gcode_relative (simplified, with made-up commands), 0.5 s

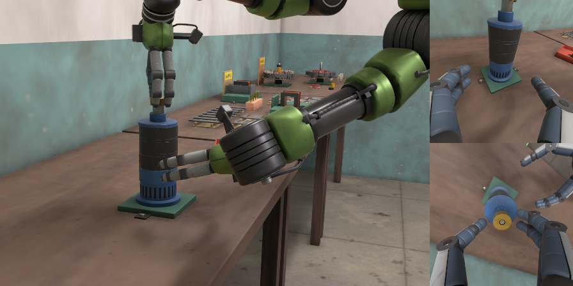R 512 169 219, -2 4 -100, -56 83 4, 51, tips 0 -34 145, 12 34 147, -12 33 147. L 417 228 108, 80 -50 -34, -53 -85 0, 104, tips 0 61 145, 12 -60 147, -12 -60 147. Base. Camera 136 1079 357, 27 -94 -23, -96 -28 2

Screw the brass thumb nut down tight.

T1 G91 G1 X-1.8 Y-6.2 Z29.1 A-0.1 B0.1 C2.1 S58.8
T1 M100 (thumb) 0.0 -6.9 0.4
T1 M100 (index) 0.0 7.1 -0.8
T1 M100 (middle) 0.0 6.9 0.1
T2 G91 G1 X0.0 Y0.0 Z0.0 A0.0 B0.0 C0.0 S104.6
